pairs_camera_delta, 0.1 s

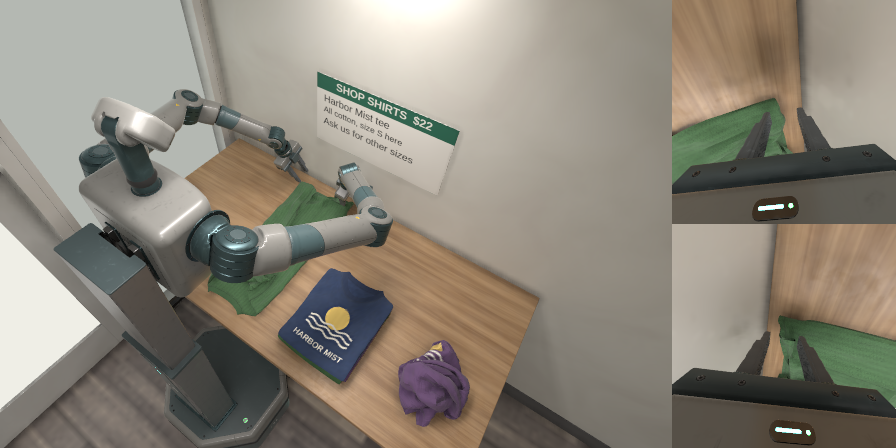R 44 -114 1688, -2 27 96, -53 81 -24, 51. L -155 -223 1765, 33 46 83, 54 -81 23, 48. Base. Camera 1319, 4 -63 -78

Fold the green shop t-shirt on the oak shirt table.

R: position x=+1 y=+0 z=+2 grip=-3 | L: position x=+1 y=+0 z=+1 rotation rx=-0.1 ry=+0.0 rz=+0.0 | base forward=+0 left=+0 turn_left=+0.0
